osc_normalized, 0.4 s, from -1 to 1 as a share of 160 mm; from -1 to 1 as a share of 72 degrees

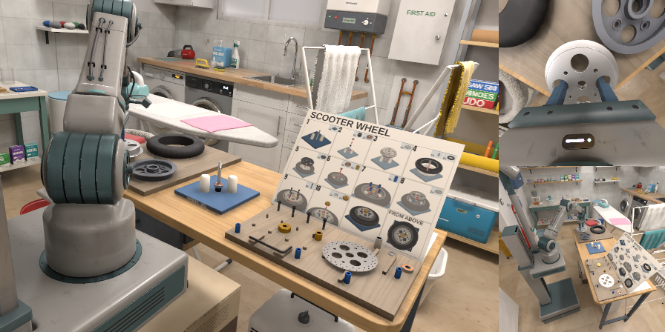R 505 439 72, 0 -1 -100, -77 -64 0, 57. Base. Camera -304 -491 482, 82 45 -35, 51 -85 10

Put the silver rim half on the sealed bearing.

[0.055, -0.581, 0.229, 0.000, 0.000, 0.000, 0.14, 0.000, 0.000, 0.000]
